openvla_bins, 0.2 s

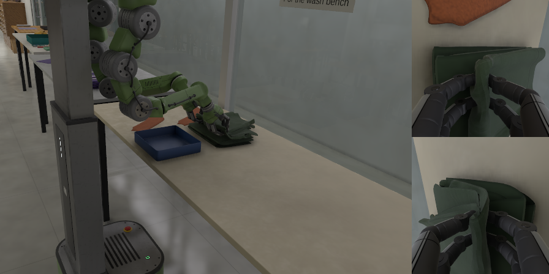R 79 -31 1667, 44 65 61, -71 67 -21, 2, tips 19 -10 144, 18 8 143, -18 9 143, -18 -11 145. L -22 -93 1807, 44 66 61, 71 -67 21, 1, tips 18 10 144, 18 -7 143, -18 -8 143, -18 9 144. Base. Camera 1459, 6 -92 -38

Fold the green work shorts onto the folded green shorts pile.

127 128 128 128 128 128 0 128 128 128 128 128 128 128 128 128 128 128 128 127 128 128 128 128 128 0 128 128 128 128 128 128 128 128 128 128 128 128 128 128 128
